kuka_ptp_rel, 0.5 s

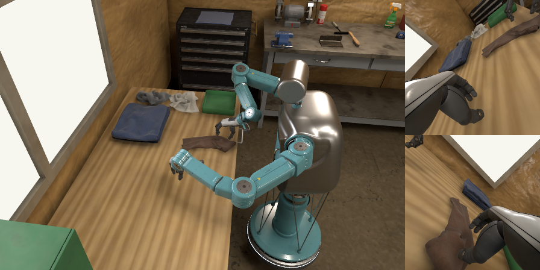R joints 112 24 -110 140 45 -104 129, 435 -100 890, 20 -4 -98, 96 -20 21, 52, tips 15 13 124, 21 80 126, 4 80 125. L joints 92 48 -76 79 99 -62 -29, 618 240 903, 0 0 -100, -57 82 0, 31, tips 15 -24 124, 21 -70 125, 4 -70 125. Torso joints 210. Base. Camera 355 1212 1979, 12 -76 -64, -99 -16 1

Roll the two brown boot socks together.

R: PTP_REL {A1 1.17, A2 -3.76, A3 -1.32, A4 -1.04, A5 4.01, A6 -1.53, A7 6.29}
R: GRIP(50.5)
R: SET_thumb({thumb_x -0.2, thumb_y 1.3, thumb_z 0.0})
R: SET_index({index_x 0.0, index_y -1.2, index_z 0.0})
L: PTP_REL {A1 -0.02, A2 0.13, A3 0.00, A4 0.22, A5 -0.03, A6 0.04, A7 0.09}
L: GRIP(31.3)
SET_base({forward -0.4, left 0.0, turn_left 0.00})
